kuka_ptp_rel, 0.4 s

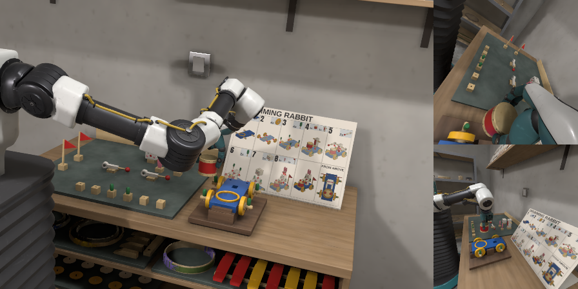R joints 23 68 84 102 -98 -67, 403 -495 164, -3 1 -100, 34 94 0, 51, tips 15 14 125, 24 80 125, 6 80 125, -10 43 56, -22 42 51. Torso joints 343. Base. Camera -973 -783 690, 93 18 -32, 22 -97 9

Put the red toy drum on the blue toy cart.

PTP_REL {A1 -0.46, A2 0.36, A3 1.91, A4 0.21, A5 0.68, A6 1.51}
GRIP(35.9)
SET_base({forward -5.1, left -48.8, turn_left -3.80})
